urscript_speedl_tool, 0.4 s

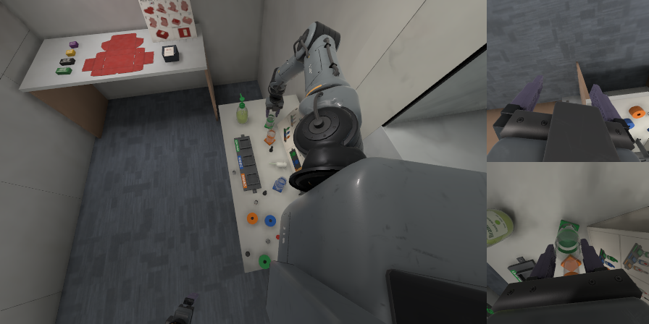R 178 808 684, 0 100 0, 100 0 5, 49. L -193 759 -263, 0 100 0, 18 0 98, 94. Base. Head -80 66. Camera 925, 0 91 41, 100 0 0

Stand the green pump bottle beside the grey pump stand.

speedl(in_tool([-0.007, -0.008, -0.057, 0.00, 0.00, -0.03]), a=5) # right
rq_move(133) # right
speedl(in_tool([0.000, 0.000, 0.000, 0.00, 0.00, 0.00]), a=5) # left
rq_move(0) # left
set_base([0.000, 0.000, 0.000])
set_head([0.00, 0.00])
